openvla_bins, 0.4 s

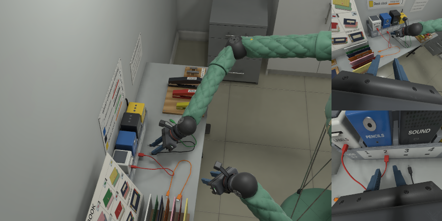R -53 178 2109, -71 52 47, -7 -72 69, 34. L 165 255 1701, -50 1 87, 75 -49 44, 36. Base. Camera 1724, -3 -69 -72

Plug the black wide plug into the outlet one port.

133 134 157 127 121 122 78 128 128 128 128 128 128 84 128 128 128
